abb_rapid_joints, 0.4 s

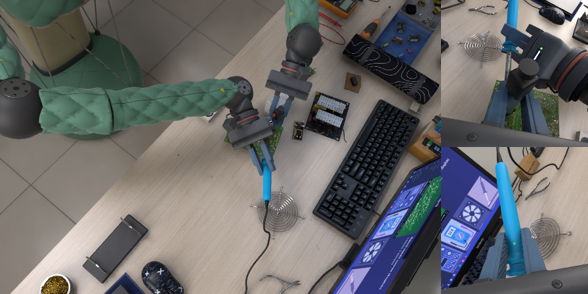R joints 100 16 -113 87 26 -84 -36, 1007 -6 122, 89 -36 -28, -46 -69 -55, 19. L joints 96 44 -99 91 -58 35 -33, 936 106 141, 33 -74 -58, -90 -43 2, 18. Torso joints 473. Base. Camera 1111 -374 1036, -23 33 -92, 72 69 7
T_ROB_R: MoveAbsJ [100.2,15.5,-113.3,86.8,26.4,-83.9,-35.6], vmax, fine, tool0;
T_ROB_R: g_MoveTo 19.2;
T_ROB_L: MoveAbsJ [95.9,44.0,-98.7,90.7,-58.5,35.4,-33.4], vmax, fine, tool0;
T_ROB_L: g_MoveTo 17.9;
Set_torso [473.2];
Set_base [0.0,0.0,0.0];

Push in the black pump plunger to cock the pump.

T_ROB_R: MoveAbsJ [100.1,15.4,-113.3,87.0,26.3,-84.4,-35.4], vmax, fine, tool0;
T_ROB_R: g_MoveTo 0.5;
T_ROB_L: MoveAbsJ [95.4,44.2,-98.6,90.7,-58.5,35.3,-33.9], vmax, fine, tool0;
T_ROB_L: g_MoveTo 0.5;
Set_base [0.0,-0.1,0.0];
